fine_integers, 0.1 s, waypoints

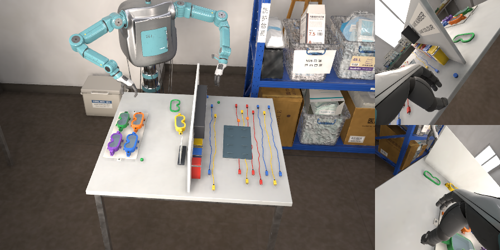R 359 -303 103, 0 0 -100, 70 71 0, 78, tips 15 0 125, 22 93 126, 4 93 126. L 496 309 94, 0 0 -100, -70 71 0, 30, tips 15 -25 124, 21 -70 125, 4 -70 125. Base. Camera 2475 -984 1483, -71 38 -60, 47 88 1
35897,-30312,10296,-11917,-29050,-13,7803,1538,5,12459,2157,9307,12595,375,9309,12574,49620,30887,9399,-11976,29040,31,3006,1538,-2465,12435,2114,-6960,12514,411,-6981,12505,0,0,0

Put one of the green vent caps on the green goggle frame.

36067,-30209,10274,-11910,-29039,21,7756,1546,69,12460,2148,9251,12589,379,9327,12575,49745,30897,9317,-12063,29012,80,3034,1547,-2432,12441,2112,-6908,12529,412,-6831,12476,4536,2841,-1267
